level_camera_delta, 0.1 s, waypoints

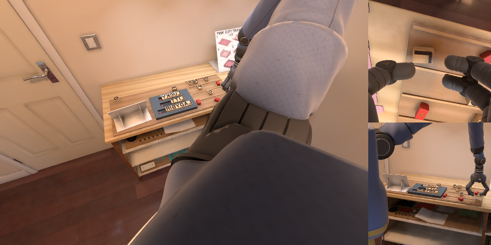R 317 647 806, 0 100 1, -85 0 -52, 38, tips 0 -31 159, 15 29 161, -15 29 160. Base. Head -59 51. Camera 710, 0 78 63, 100 0 0

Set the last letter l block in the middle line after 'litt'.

R508505502501504499501t500500500i500499500m500499500 B500500500 E501500
